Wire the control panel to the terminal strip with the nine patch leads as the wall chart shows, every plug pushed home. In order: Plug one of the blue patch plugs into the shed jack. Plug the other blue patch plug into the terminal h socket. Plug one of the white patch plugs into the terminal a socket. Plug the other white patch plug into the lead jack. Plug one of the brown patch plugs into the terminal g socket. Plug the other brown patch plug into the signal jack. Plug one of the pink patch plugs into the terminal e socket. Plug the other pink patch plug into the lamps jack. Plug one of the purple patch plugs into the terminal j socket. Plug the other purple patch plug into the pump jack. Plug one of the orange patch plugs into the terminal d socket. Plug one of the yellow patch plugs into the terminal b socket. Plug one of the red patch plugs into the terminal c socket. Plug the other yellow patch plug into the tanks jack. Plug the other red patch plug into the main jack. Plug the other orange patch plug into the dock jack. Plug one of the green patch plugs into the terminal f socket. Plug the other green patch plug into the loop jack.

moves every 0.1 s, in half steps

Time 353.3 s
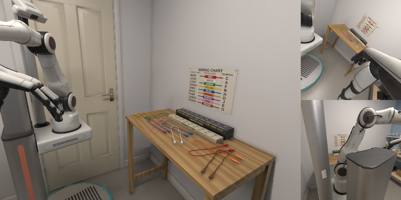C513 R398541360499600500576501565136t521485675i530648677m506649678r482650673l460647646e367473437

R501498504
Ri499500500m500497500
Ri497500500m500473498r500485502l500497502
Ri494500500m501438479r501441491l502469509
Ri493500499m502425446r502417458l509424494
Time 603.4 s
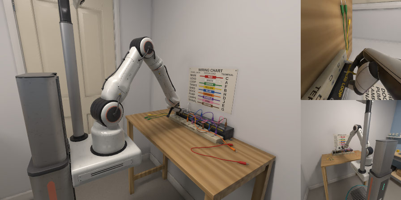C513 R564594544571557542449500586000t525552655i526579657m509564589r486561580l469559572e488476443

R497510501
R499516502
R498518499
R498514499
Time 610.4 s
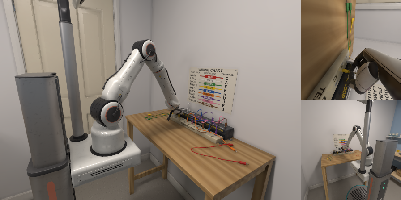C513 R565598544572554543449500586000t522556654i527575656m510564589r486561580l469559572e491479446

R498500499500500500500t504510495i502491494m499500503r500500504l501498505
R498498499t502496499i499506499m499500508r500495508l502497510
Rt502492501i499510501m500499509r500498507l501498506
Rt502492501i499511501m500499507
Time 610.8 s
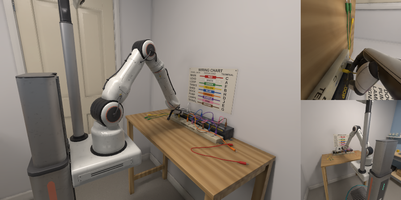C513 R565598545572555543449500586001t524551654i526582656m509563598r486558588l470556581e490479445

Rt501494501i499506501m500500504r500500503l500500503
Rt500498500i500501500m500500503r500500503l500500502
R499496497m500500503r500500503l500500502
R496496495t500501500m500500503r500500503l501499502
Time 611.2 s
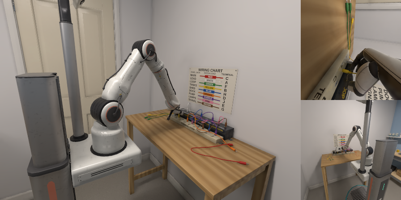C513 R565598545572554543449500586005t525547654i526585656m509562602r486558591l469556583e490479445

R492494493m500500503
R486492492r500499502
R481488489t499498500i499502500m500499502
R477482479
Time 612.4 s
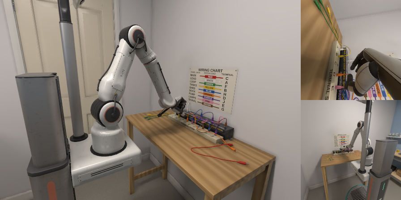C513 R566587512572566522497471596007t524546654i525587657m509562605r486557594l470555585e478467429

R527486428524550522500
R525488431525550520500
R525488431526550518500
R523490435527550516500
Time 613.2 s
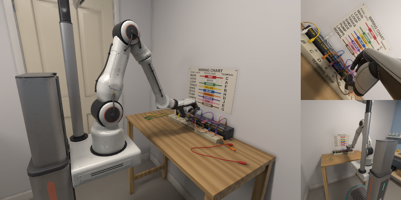C513 R575584483560580506566446552007t524546654i525587657m509562605r486557594l470555585e471464424

R523498439529552510500
R520500440529552510500
R519502441528550508500
R519502441528552508500
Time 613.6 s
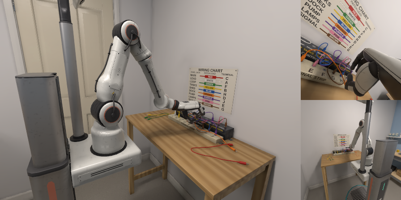C513 R580584471555583503583445511007t524546654i525587657m509562605r486557594l470555585e471464424

R521504442528552508500
R520504444527552505500
R519506446527552505500
R519506446528552503500
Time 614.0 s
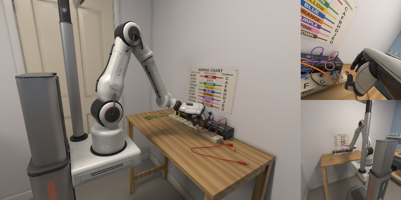C513 R584585459552585503581451468007t524546654i525587657m509562605r486557594l470555585e473465426

R520508444527552502500
R519508446527554502500
R519508446527554502500
R519510446527552502500
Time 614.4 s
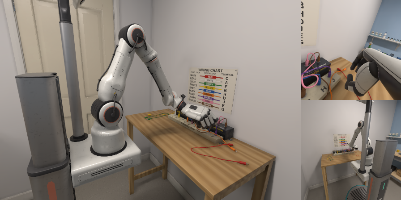C513 R588587447552586501562464430007t524546654i525587657m509562605r486557594l470555585e477466428

R520510447528552500500
R520512447528554500500
R519512449526552499500
R520514447524552498500
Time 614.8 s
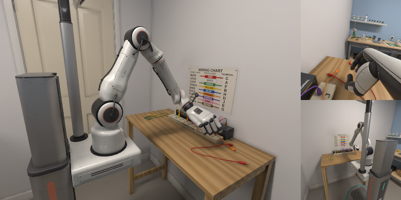C513 R592590436552585500529482406007t524546654i525587657m509562605r486557594l470555585e483469428

R521514445524552498500
R522516441527552498500
R523516439527554498500
R526518437524552498500
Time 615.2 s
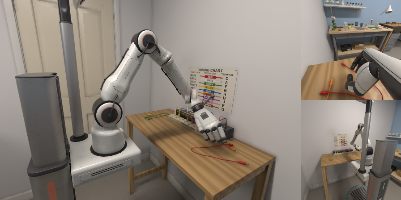C513 R597594423553585496490502401007t524546654i525587657m509562605r486557594l470555585e491472427

R529524433523552497500
R530534434520546498500
R531542441515538498500
R524544461508522498500
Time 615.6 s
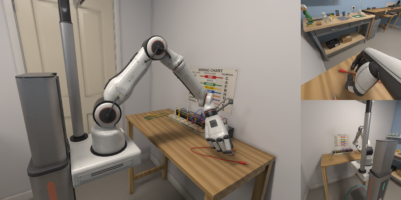C513 R604602409553585491459515410007t524546654i525587657m509562605r486557594l470555585e502479424

R515540479
R507522492
R501506498500498500500
hold
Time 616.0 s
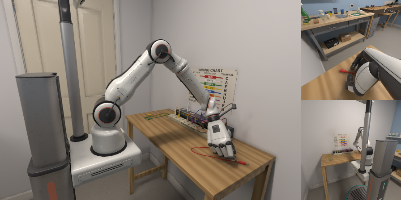C513 R606607407552585491459516410007t524546654i525587657m509562605r486557594l470555585e507482424

hold
R513504489488496500500
R528512480479494499500
R531520479477494500500
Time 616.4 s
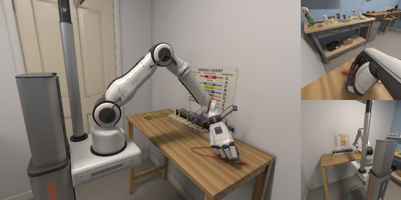C513 R610608404552584484461507408007t524546654i525587657m509562605r486557594l470555585e510486425

R525522482479494499500
R514524488488496497500
R506522494495498497500
R501516498
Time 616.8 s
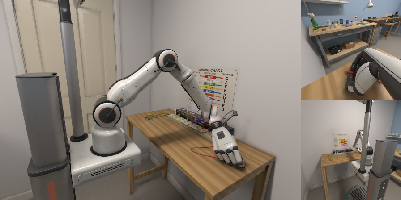C513 R613613402553582479464500407007t524546654i525587657m509562605r486557594l470555585e515492427

R498510499
R498504499
hold
Rt499503501i500498501
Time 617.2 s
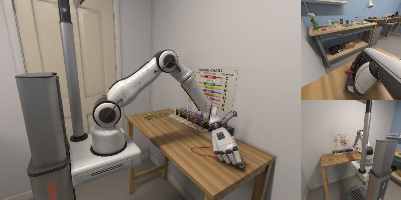C513 R613614402553582479464500407006t525547654i525587656m509562605r486557594l470555585e516492427

Rt500505501i501496501
Ri500495500
Rt499503500i500495500
Rt499503500i500495500
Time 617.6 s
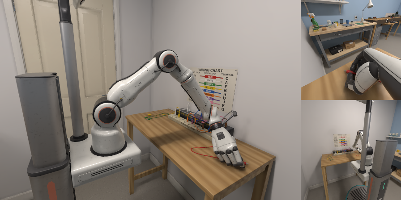C513 R613614402554582479464500407000t526551655i526582657m509561605r486557594l470555585e516492427

Ri501495500
Rt499500499i500499499
Rt500503498i501497498m500500497r500500497l500501498
Rt500506496i501494496m500499495r500500496l501500496
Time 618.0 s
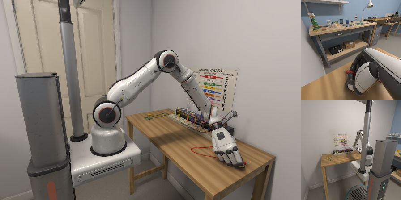C513 R613614402553582479464500407000t526552654i526580656m509561603r486557592l470556583e516493427

Rr500500496l501501496
Rt500507497i501493497m500500495r500500496l501501496
Rm500500495r500500496l501501496
Rm500500496r500501496
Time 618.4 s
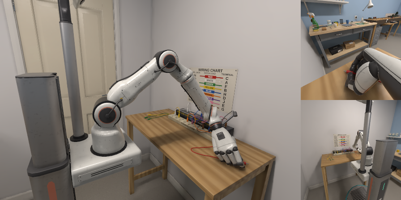C513 R613614402553582479464500407000t526552654i526579656m509561597r486557586l471557578e516493427

Rm500500496r500501496l500501497
Rm500500496r499501496l500500497
R498500499m500500496r499501496l500501497
R498482499m500501497l500501497
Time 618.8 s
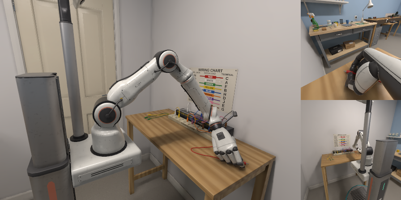C513 R613614402553582479464500407000t525552654i526579656m509561592r486558582l470558574e516493427

R499458502
R498430508499496502500t500506498m500502498r500502498l500501498
R493414515498490503500t500504499i501496499
R489400522497482505500t500503499i500497499m500502499r500502499l500501500
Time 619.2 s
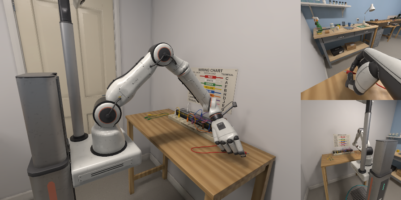C513 R612598405553582481469498405000t525552654i526580656m509563590r486560580l469559572e509485426

R485396528496478507500t500504498
R479396532493476508500t501505498i501495498
R473396533493474508500t501506497i501495497
R467398532493474508500t501507497i501494496
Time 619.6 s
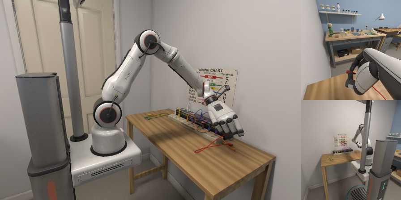C513 R607576412552584487488493401000t525552654i526579656m509564589r486560580l469560572e494473424

R461400530491474507500i501493496r499501499
R456402527489472507500
R450404526489470507500t501508497i501493497
R443406522489470507500
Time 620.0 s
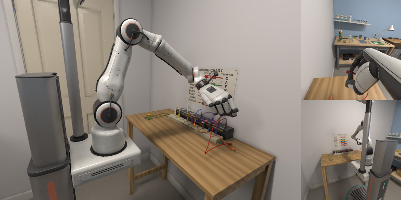C513 R597555418550586491510484402000t525552654i526579656m509564589r485561579l469560572e475464419

R438408518488468509500
R432414513486468508500
R427416512484468507500
R423420512483466506500
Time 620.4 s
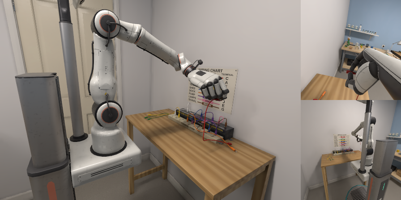C513 R582536422547588493534474409000t525553654i526579656m509564589r485561579l469560572e453460409

R420424513480462507500
R420434517479458504500
R423442524478454501500
R432454532478452498500
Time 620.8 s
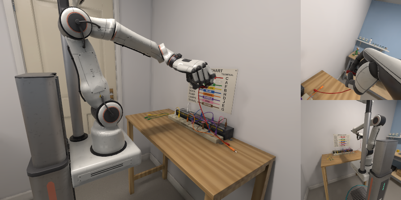C513 R565523426549587493560461430000t525553654i526579656m509564589r485561579l469560572e430463394

R444462543480452495500
R455472559484450492500
R465480574485448491500
R471488590488448488500
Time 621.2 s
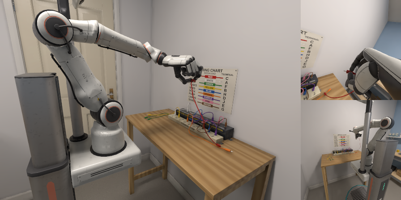C513 R556517440556583500577448463000t525553654i526579656m509564589r485561579l469560572e419470379

R477494600495450490500
R481498605498452492500
R481502605498454492500
R477506608498454492500
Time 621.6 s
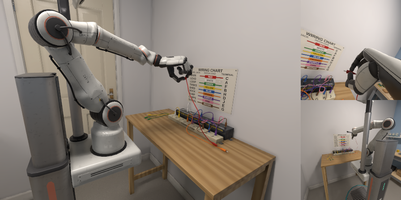C513 R552516464559580515581442493000t525553654i526579656m509564589r485561579l469560572e420471374

R477508605493454491500
R477512608488454488500
R481516605483454485500
R487522599476454481500
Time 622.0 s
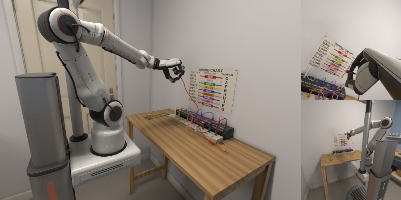C513 R547519487559577523572436527000t525553654i526579656m509564589r485561579l469560572e427468377

R497528587469458477500
R507534577466462475500
R514538569464464474500
R523542558464468474500
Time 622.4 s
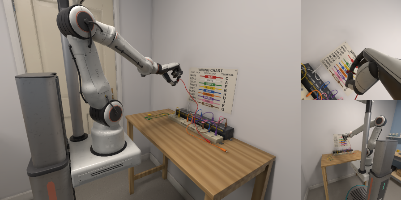C513 R550527503568571519548438562000t525553654i526579656m509564589r485561579l469560572e435463387

R529544552464470471500
R534548548464470471500
R535552547465468472500
R533560546466468475500
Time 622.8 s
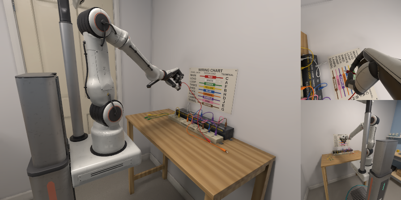C513 R557537513578561515520453586000t525553654i526579656m509564589r485561579l469560572e445460402

R530570544466466475500
R523582544467462478500
R516594540466462482500
R510604534468460488500
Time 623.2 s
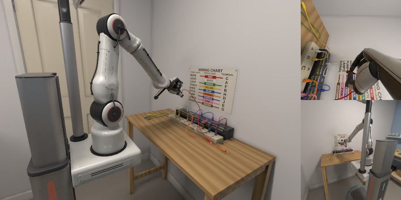C513 R562554523582552521489477597000t525553654i526579656m509564589r485561579l469560572e458460416

R506608529470460491500
R504610521474464493500
R502610515476468497500
R509590512484476500500
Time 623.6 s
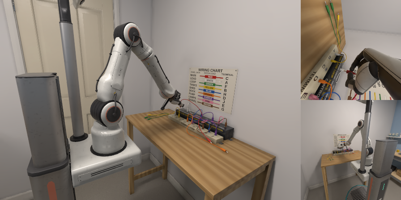C513 R563577528579554531464498593000t525553654i526579656m509564589r485561579l469560572e472465428

R519570511490486501500
R528558512496494502500
R531556514
R524548510
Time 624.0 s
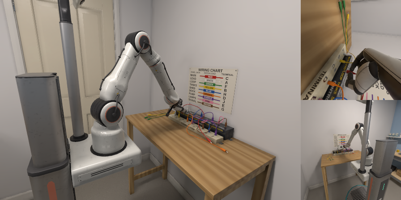C513 R569590532577555533461500592000t525553654i526579656m509564589r485561579l469560572e483471436

R512538503
R503520499
Rt502506497i501494497
Rt501504499i500496499m500500499
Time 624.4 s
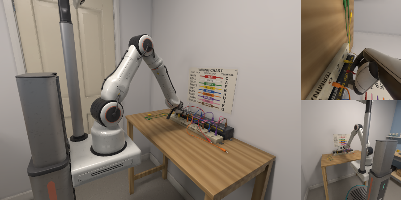C513 R570594532577555533460500592000t526553654i526579656m509564589r485561579l469560572e487474439

Rt501503499i501497499m500499500r500500501
Rm500499501l501499501
Rm500499502
Rr500500501
hold
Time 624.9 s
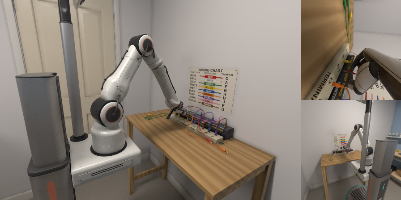C513 R570594532577555533460500592000t526552655i526580657m509563591r486561581l469559573e487474439

R502502497
R505510499
R505516499
R501516498
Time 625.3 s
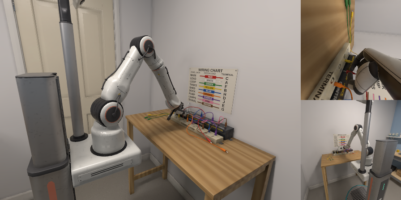C513 R571597533576555533460500592000t526552655i526580657m509563591r486561581l469559573e489476441

R499512497
R499508497
R499506497
R499506497
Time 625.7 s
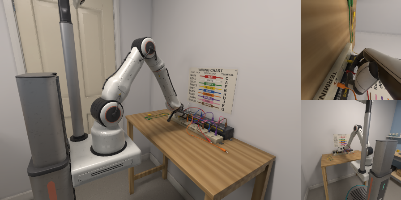C513 R571599532577555533460500592000t526552655i526580657m509563591r486561581l469559573e490477442

hold
hold
hold
R498502496502498501500t500505498i500496498m500500501
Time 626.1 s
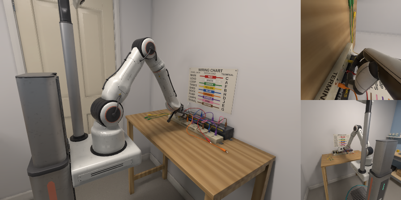C513 R571600532577555533460500592000t526552655i526579657m509563591r486561581l469559573e490477442

R496504495503498502500i501494497m500501500r500500499
R499506495505500503500t501507497m500501499
R500508496t502508496i501492496l500500499
R500510496t502509496i501491495m500500499r500501499
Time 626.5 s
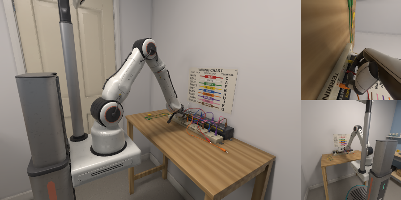C513 R571600532576555535460497592000t525553654i526579657m509564590r486560581l469559573e492478442

R499510497t503511496i502490495
R498510496t502512495i502488494m500500499
R496508495t503513494i503487493
R498506496502500501500
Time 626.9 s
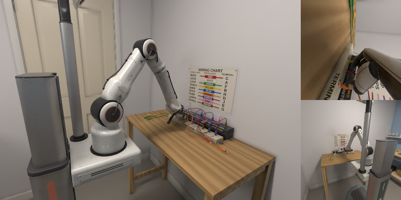C513 R571601532576555535460497592000t525553655i526580657m509564589r486561580l469559572e492479442

R499506497l501501500
Rr499500499
hold
hold
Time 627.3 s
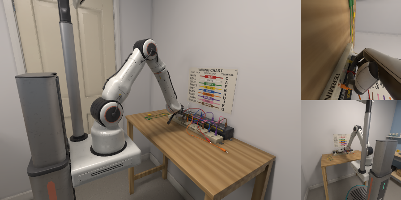C513 R571601532576555535460496592000t525553655i527580657m509564589r485561580l469560572e492479442

R499502497496500495500t504515493i502484491
R500500500493500491500t503514493i502485492
Rt500505498i500495498
Rt499500500i500501500l500500501
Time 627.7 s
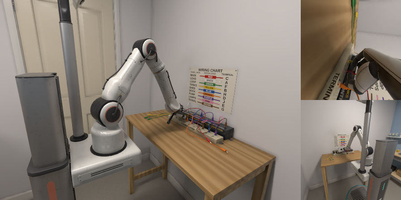C513 R571601532577553534460500592000t526553655i528579657m509564589r485561580l469560572e491478443

Rt499499500i499502500l500500501
Rt500498500i500503500l501500500
Rt500497500i500503500l501500500
R500498500t500497500i500504501
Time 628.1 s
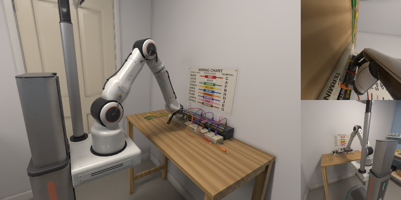C513 R571601532577553534460500592000t525551655i527581656m509564589r485561580l468560572e492478443

Rt500496500i500505501
hold
Ri499505501
Ri499505502
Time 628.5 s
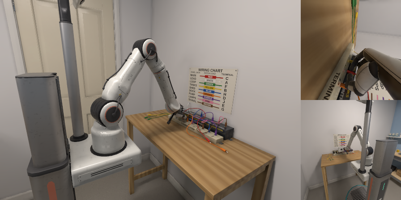C513 R571601532577553534460500592003t525548655i527582656m509564589r485561580l468560573e492478443

R500494500i499505502r501500500l499500500
R502488501i499505502
R503474502i500505502
R503466502t500501500r499500500l501500500
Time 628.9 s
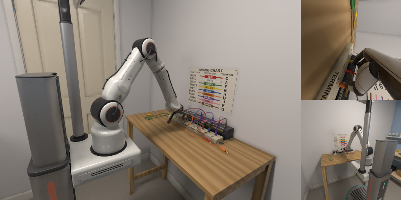C513 R571599532577553534460500591006t525547655i527586657m509564589r486561580l467560572e491477442

R502474501t500502500
hold
Ri499500500m500498507r500499502l501500503
Rt499502500i498497499m499498516r501496514l502496512
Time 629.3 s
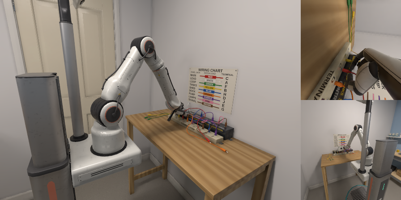C513 R571596532578553534460500592005t525549655i527587658m509563591r485561580l468560573e489476441

Rt499504500i499493499
hold
Rt500503500i501494499
Rt500503500i500494499m500500501
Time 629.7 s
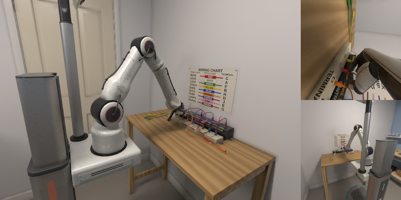C513 R571596532578553534460500592000t524553655i526581657m509562605r486557593l469556584e489476441

Rt500503500i500494500
Rt500504500i500495500
Rt501504497i501495497m500501500
Rt502514493i503487492m500500497r500501497l501500497
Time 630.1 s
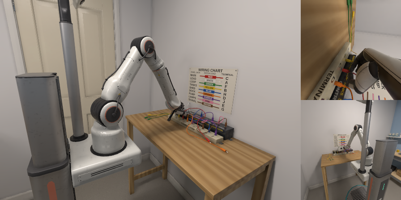C513 R571596532578553534460500592000t524555655i526577658m509561605r486557593l469556584e489476441

Rt503521488i504480487m500500495r500500496l501501496
Rt503522488i504479487r500500496
R499500497m500500495r500500496l501501496
R499502497m500500496r500500496
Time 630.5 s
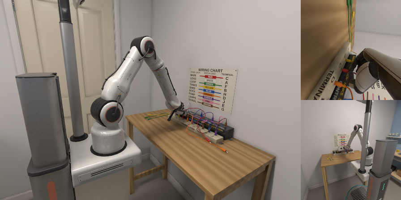C513 R571596532578553534460500592000t524557654i527575656m509562599r486557589l470557580e489476441

R499506497m500500496r500501496l500501497
R499510497m500500496r499501496l500501497
R498516496m500500496r499501496l500501497
R495518492m500500496r499501496l500501497
